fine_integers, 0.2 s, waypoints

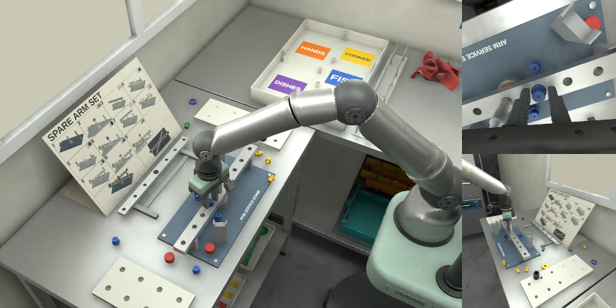R 594 244 76, 0 0 -100, 26 97 0, 25. Camera 180 891 1089, 32 -60 -73, -88 -48 0
59401,24442,7645,4102,31145,54,2530

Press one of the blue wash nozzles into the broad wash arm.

59369,24440,7586,4106,31167,30,2860
